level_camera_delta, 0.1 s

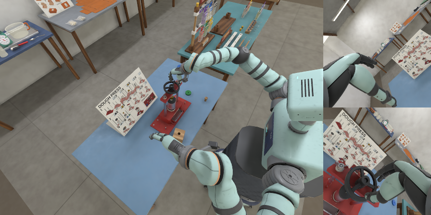R 48 653 610, -1 100 -1, -78 0 63, 41, tips 13 13 105, 17 66 106, 3 66 105. L -16 520 185, -33 91 24, 74 41 -53, 81, tips 13 10 103, 18 -89 104, 3 -89 105. Base. Camera 1019, -4 83 55, 100 5 0

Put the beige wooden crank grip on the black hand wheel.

R546495506500494500501t500499500i500501500m501500500 L501499500500500500499t500500500i500500501m500500500 B500500500
